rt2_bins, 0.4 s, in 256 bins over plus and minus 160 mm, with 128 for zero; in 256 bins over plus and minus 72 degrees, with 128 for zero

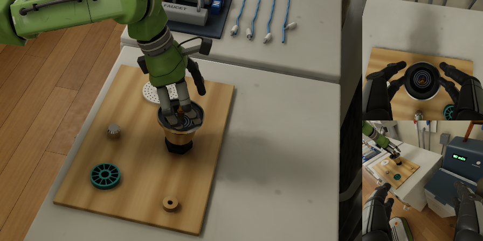R 590 -51 267, 36 70 -61, 85 -52 -10, 126, tips 18 -74 147, 18 74 147, -18 74 147, -18 -74 147. L 609 451 126, 39 18 -90, 43 -90 0, 68, tips 18 42 146, 18 -42 147, -18 -42 147, -18 42 146. Base. Camera 944 -181 807, -34 61 -71, 85 53 5

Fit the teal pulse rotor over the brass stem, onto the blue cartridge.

0 128 128 128 128 128 128 0 128 128 128 128 128 128 128 128 128 128 128 128 128 128 132 128 128 128 111 128 128 128 128 128 128 128 129 128 128 128 128 128 128 128
